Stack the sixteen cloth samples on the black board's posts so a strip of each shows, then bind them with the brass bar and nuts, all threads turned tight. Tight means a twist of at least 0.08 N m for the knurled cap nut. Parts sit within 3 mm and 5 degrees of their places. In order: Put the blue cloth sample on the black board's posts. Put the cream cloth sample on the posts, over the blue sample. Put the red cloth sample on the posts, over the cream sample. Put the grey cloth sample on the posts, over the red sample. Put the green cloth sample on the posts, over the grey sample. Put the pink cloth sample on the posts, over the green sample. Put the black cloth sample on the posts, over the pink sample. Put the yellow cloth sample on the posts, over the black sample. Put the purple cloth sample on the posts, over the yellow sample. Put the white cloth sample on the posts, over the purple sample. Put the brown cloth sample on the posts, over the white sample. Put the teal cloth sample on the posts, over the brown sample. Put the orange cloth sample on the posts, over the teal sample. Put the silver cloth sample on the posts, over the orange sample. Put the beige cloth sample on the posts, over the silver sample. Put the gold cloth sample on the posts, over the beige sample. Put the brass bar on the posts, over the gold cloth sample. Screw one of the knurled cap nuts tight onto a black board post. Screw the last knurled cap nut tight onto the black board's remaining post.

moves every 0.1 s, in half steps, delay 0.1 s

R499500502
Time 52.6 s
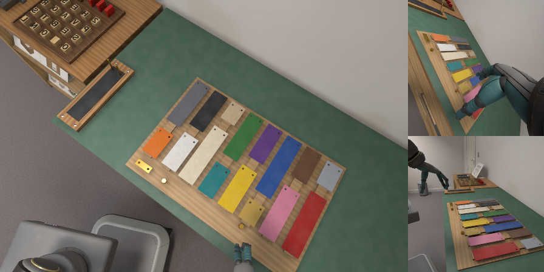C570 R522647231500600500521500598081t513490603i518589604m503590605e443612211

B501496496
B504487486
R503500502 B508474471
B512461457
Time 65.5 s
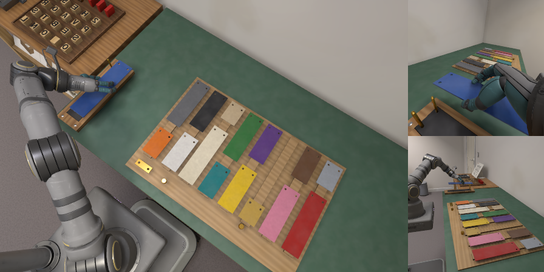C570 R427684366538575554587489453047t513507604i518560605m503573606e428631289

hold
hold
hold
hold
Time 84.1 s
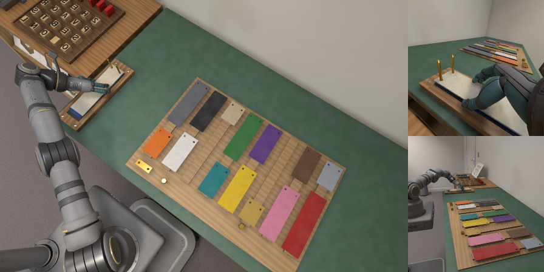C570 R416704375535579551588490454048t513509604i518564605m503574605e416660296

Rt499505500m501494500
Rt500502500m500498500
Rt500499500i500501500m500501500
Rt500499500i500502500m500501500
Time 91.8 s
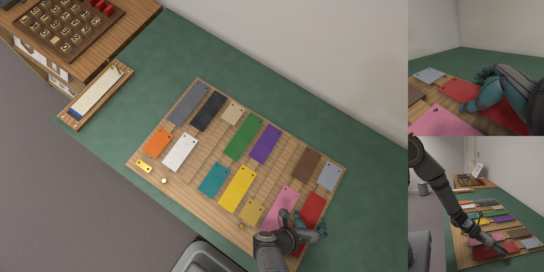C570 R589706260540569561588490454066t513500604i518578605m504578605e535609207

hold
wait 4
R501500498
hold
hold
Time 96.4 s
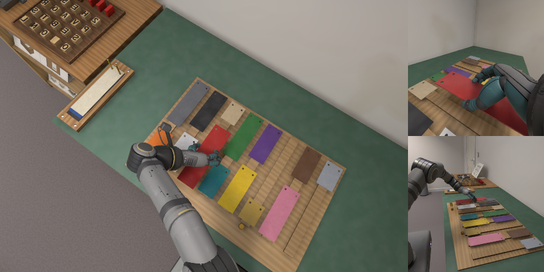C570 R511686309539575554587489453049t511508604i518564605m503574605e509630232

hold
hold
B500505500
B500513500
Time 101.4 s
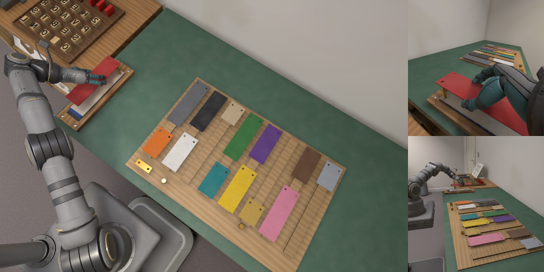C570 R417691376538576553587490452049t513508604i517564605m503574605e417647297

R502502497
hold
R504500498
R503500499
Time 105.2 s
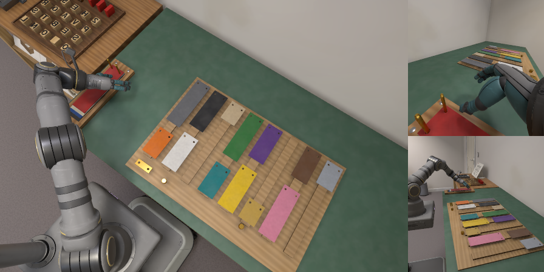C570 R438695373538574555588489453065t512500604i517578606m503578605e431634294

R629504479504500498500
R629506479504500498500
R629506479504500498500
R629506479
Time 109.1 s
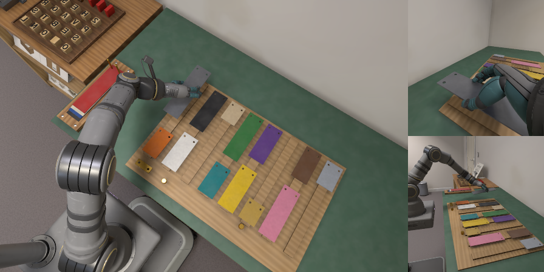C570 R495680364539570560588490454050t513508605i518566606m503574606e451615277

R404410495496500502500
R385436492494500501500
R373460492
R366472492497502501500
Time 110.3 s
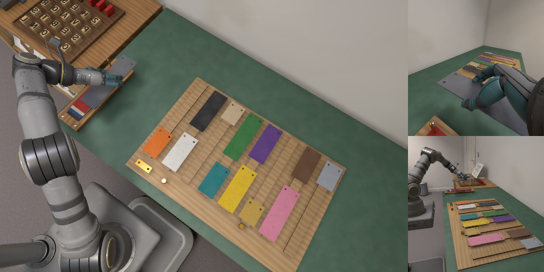C570 R433678366538575554588489453050t513508605i518566606m503574606e431624287

R467562519
R484532511
hold
hold
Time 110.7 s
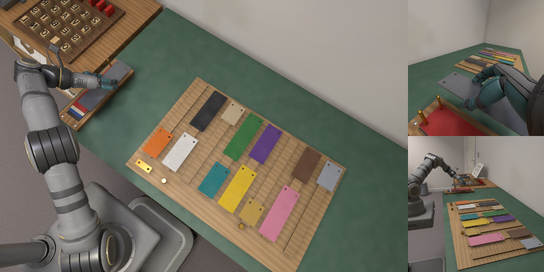C570 R429686369538575554588489453050t513508605i518566606m503574606e428631292

hold
R484500514499500502500
R466502528496500502500
R450506539495500504500
R449506541495500504500
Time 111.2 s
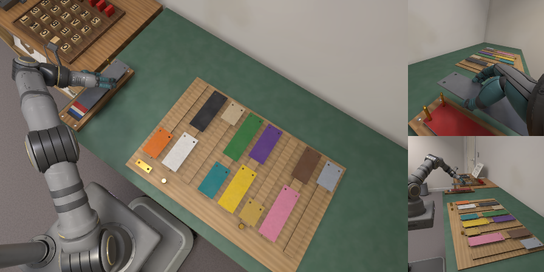C570 R426686371538576553588489453050t513508605i518566606m503574606e426634293

R461508532495498504500
R473508521
R486510510
R495512504
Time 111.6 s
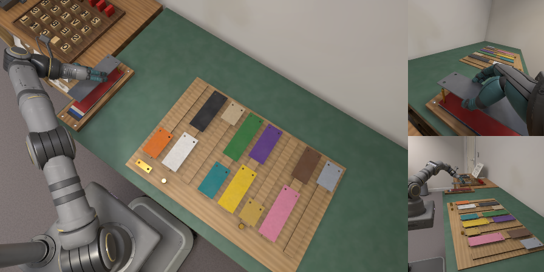C570 R418688377536579550588489454050t513508605i518566606m503574606e418647297

hold
hold
hold
R503500499
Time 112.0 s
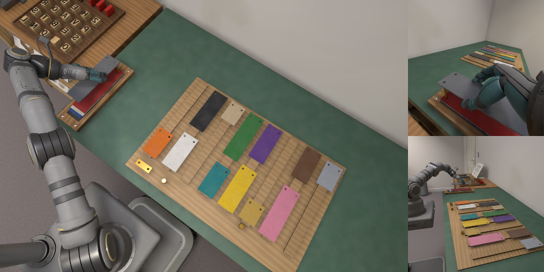C570 R417689377536578551588489454050t513508605i518566606m503574606e418648297

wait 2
R501504498
R501508498500502500500
R501510498
R503510499
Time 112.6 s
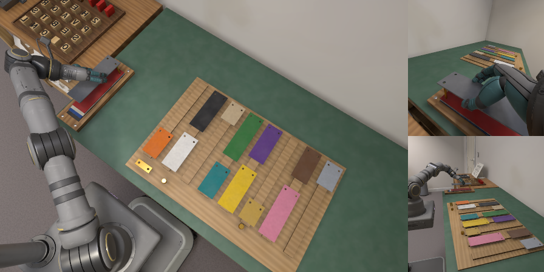C570 R417690377536578550588489454050t513508605i518566606m503574606e417648297

hold
R503504502t499508499
R502502501
R500502500
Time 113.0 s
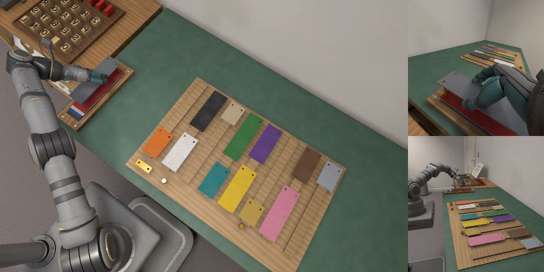C570 R418692378536578550588489453050t512508605i518566606m503574606e417649298

hold
R500500496
R502500497
R504500498
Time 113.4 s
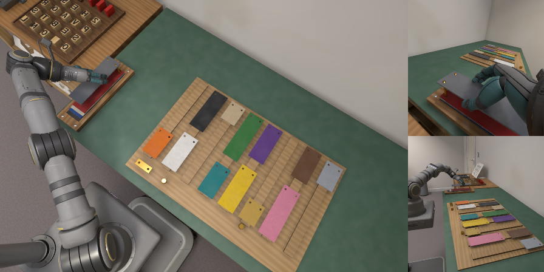C570 R417692377536578550588489453050t512508604i518566606m503574606e417650298

R504502500
R503502499
hold
hold
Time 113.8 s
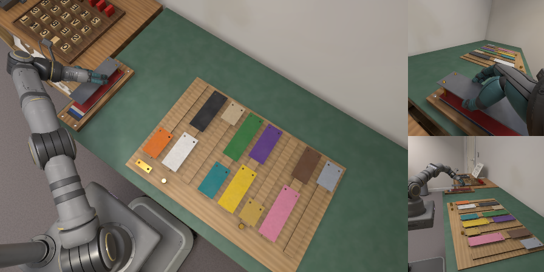C570 R417693377536578550588489453050t512508604i518566606m503574606e417649298

hold
R502512501
R502526501
R503542499
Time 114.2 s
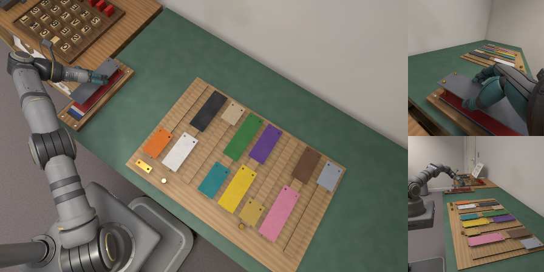C570 R417694378536578550588489453050t512508604i518566606m503574606e417650298

R503546499
R503544499
R501536498
R501520498
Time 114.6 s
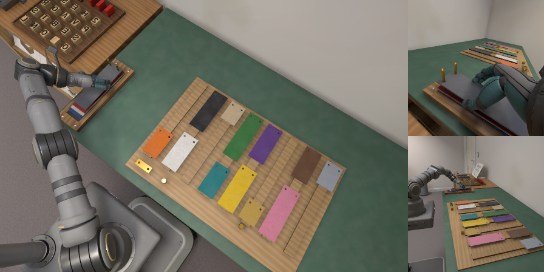C570 R417702378536578550588489453050t512508604i518566606m503574606e417653299

hold
R503500499
hold
hold
Rt500504500m501496500
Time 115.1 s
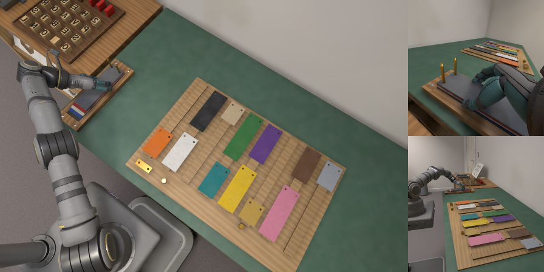C570 R417703377536578550588489453050t512508604i518566606m503574606e417654299

Rt501500500m500499500
Rt500499500i500501500m500501500
Rt500498500i500502500m500502500
Rt500498500i500503500m500502500
Rt500497500i500504500m500503500
Rt500495500i500511500m500505500
Ri500509500m500503500
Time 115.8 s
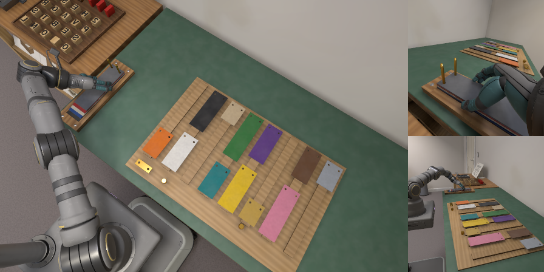C570 R417703377536578550588489453057t512505604i518570606m503577606e417654299

Rm500500499
Rm500498499
R503488499
R507468497
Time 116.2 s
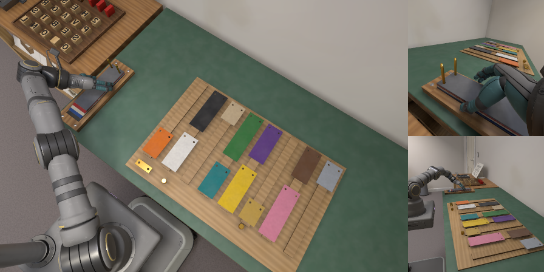C570 R417703377536578550588489453064t512501604i518577606m503578605e417654299

R530450490
R563446478e551406482
R599456465503500499500
R621476457504500498500
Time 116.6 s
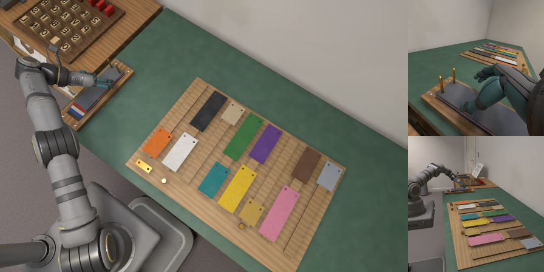C570 R424696375536578551588489454064t512501604i518577606m503578605e424640297

R629490451
R629500451501500498500
R629502451503500499500
R630504454503500499500
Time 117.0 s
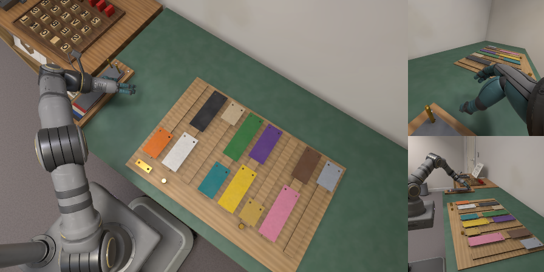C570 R443694368537577553588489454064t512501604i518578606m503578605e434628291

R630504454504500498500
R631504452
R629504451504500498500
R629504451
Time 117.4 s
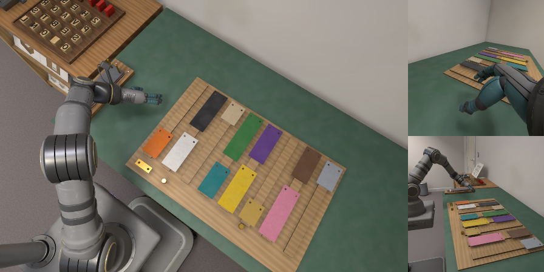C570 R465695360537575555588489454064t512501604i518578606m503578605e443620283

R630504454504500498500
R630504454
R630504454504500498500
R628504453
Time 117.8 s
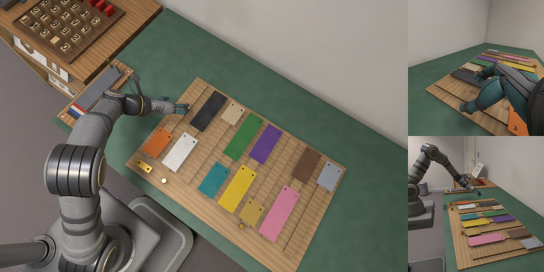C570 R488695352538573556588489454064t512501604i518578606m503578605e450615277

R628502453504500498500
R628504453504500498500
R628504453506500499500
R630504454
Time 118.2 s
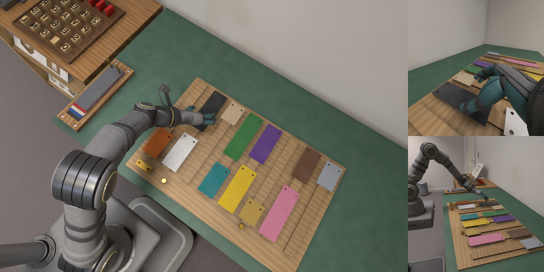C570 R511696344539572558588489454064t512501604i518578606m503578605e455613272

R630504454504500498500
R628508453504500498500
R612518456504500498500
R587528467
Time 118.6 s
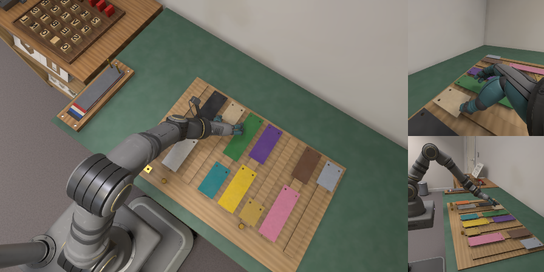C570 R536698335540570560588490454064t512501604i518578606m503578605e464615271

R555530480
R527518491
hold
hold
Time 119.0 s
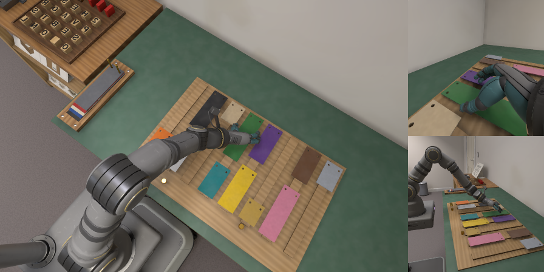C570 R545702331540569560588490454064t512501604i518578606m503578605e468618272

R500500500
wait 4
R499500502
hold
hold
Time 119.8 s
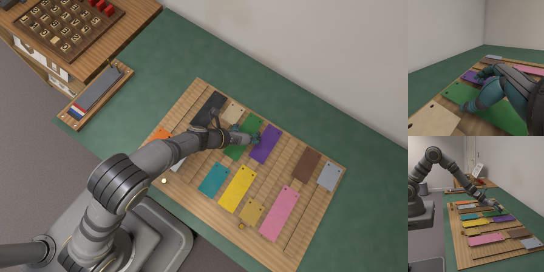C570 R545702331540569560588490454064t512501604i518578606m503578605e468618272

hold
hold
R503510499
R503520502
R503526502
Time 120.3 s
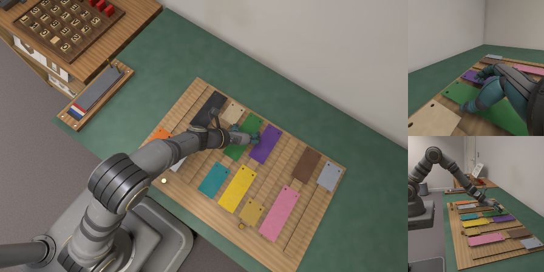C570 R545703332540569560588490454064t512501604i518578606m503578605e468619273

R502524501
R500520500
R501514498
R500508500
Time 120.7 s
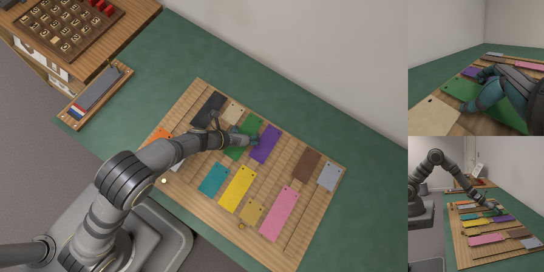C570 R545707332540569560588490454064t512501604i518578606m503578605e470621274

hold
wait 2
Rt500503500i500499499m500497500
Rt500509500i500493499m500491500
Rt500513500i500489500m500488500
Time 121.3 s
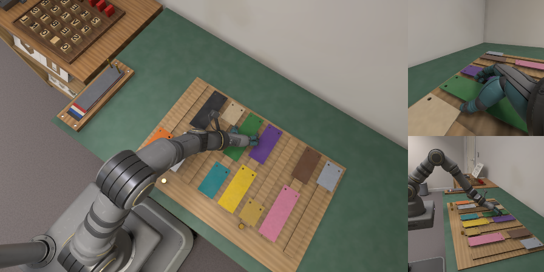C570 R545708332540569560588490454062t512502604i518577605m503576605e470621274

Rt500512500i500487500m500488500
Rt500502500i500499500m501500500
Rt500506500i500501500m501499499
R503498499t500507500i500502500m501498499
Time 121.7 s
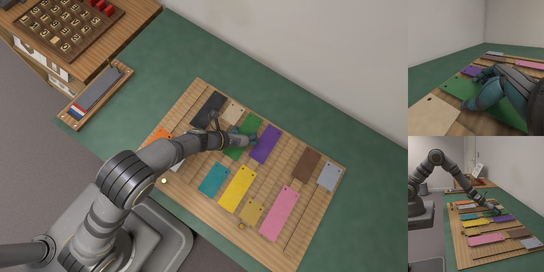C570 R545708332540569560588490454050t513506605i518565605m503572606e470621274

R503480499t500508500i500498500m500495499
R501454498m500493500
R500420500i500498500
R498394499
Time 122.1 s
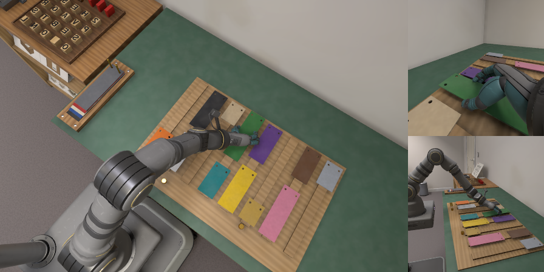C570 R546705332540569560588490454050t513508605i518567605m503574605e469620273

R494376501
R483372504499500502500
R460382511
R435396518497500501500
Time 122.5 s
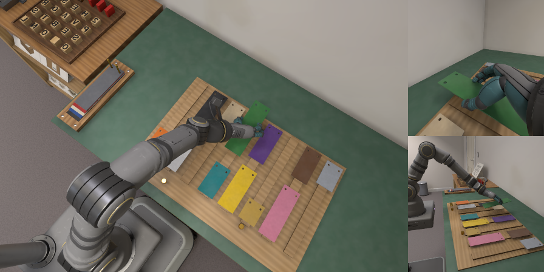C570 R544682332540569560588490454050t513508605i518566605m503574606e459610263

R406424526497500501500
R388450532
R379472535496500502500
R376484536
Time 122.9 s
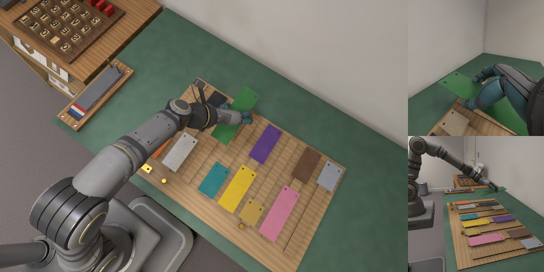C570 R530670336540570560588490454050t513508605i518566605m503574606e452606258

R375490535
R374492537497502501500
R374492537
R374490537496502502500
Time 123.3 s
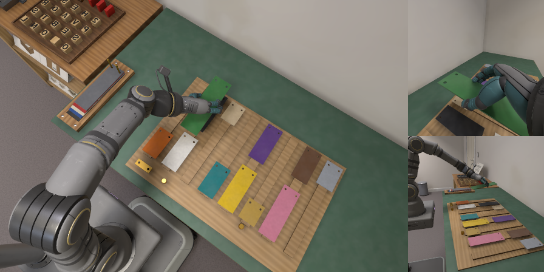C570 R505667343539571558588489453050t513508605i518566605m503574606e446605257

R374492537
R375490535
R375490535497500501500
R375490535
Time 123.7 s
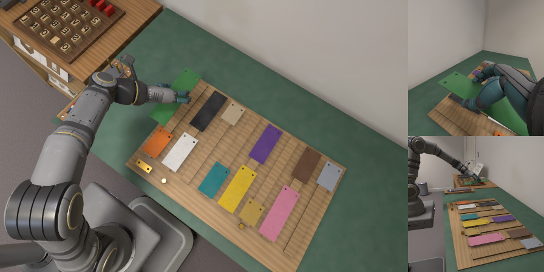C570 R483665349539572557588490453050t513508605i518566605m503574606e443606262

R374490537497500501500
R375494538
R375502538496500502500
R380512538
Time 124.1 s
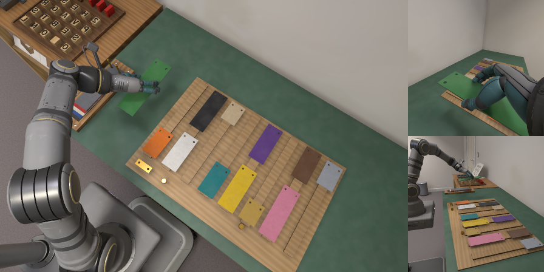C570 R460664356539573556588489453050t513508605i518566605m503574606e440610271

R386532540
R395552543499500502500
R410576543
R425588541499500502500
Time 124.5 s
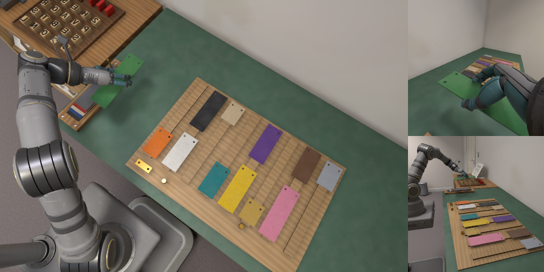C570 R442669362539575554588489453050t513508605i518566605m503574606e435617280

R444586533
R460570527
R479542515
R491520506
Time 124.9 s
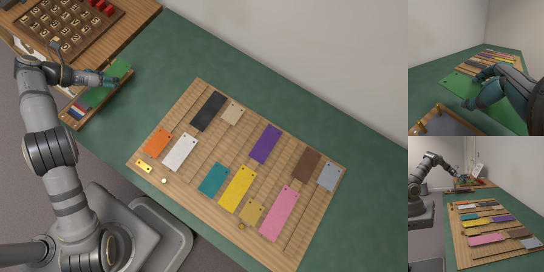C570 R430684369539575554587489453050t513508605i518566605m503574606e428630292

hold
hold
Rt499507500
hold
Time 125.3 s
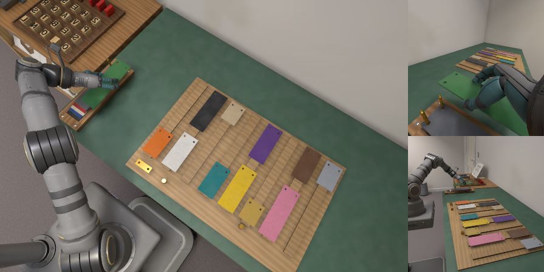C570 R429686370538575554588489453050t513508605i518566605m503574606e427631292

hold
R504498498
hold
hold
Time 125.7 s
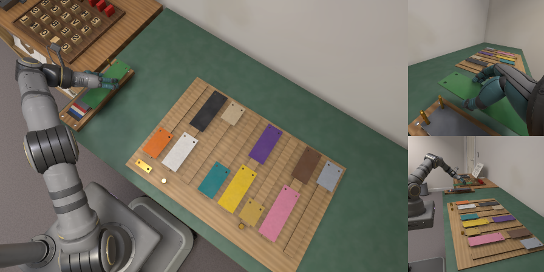C570 R429686370538575554588489453050t513508605i518566605m503574606e427631292

hold
R484498514496500502500
R465500530492502505500
R449502541489502507500
R446506542489502507500
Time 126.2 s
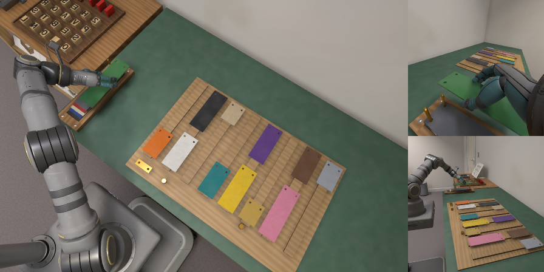C570 R427686372538576552587489453050t513508605i518566605m503574606e426634293

R458506533490500505500
R473508521
R486508510
R495510504501500503500
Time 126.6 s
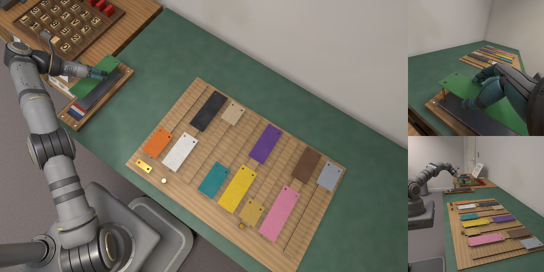C570 R419687378535581546587489453050t513508605i518566605m503574606e417650298

R500508500
hold
hold
hold
